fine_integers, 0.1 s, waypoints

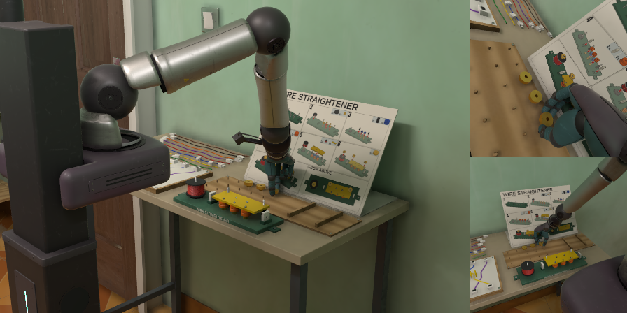R 610 37 16, 0 0 -100, 82 58 0, 19, tips 15 31 125, 24 64 126, 6 66 126, -10 40 63, -21 39 57. Base. Camera -634 -1068 632, 67 68 -30, 71 -70 0
60953,3734,1552,-14417,-27884,53,1922,1522,3081,12451,2361,6447,12561,612,6559,12569,-993,3961,6278,-2107,3909,5680,0,0,0

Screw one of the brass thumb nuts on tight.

60744,3664,2597,-13677,-28245,63,504,1599,4045,12208,2299,6025,12465,607,6021,12332,-998,3967,6095,-2011,3959,5487,-78,11,-4
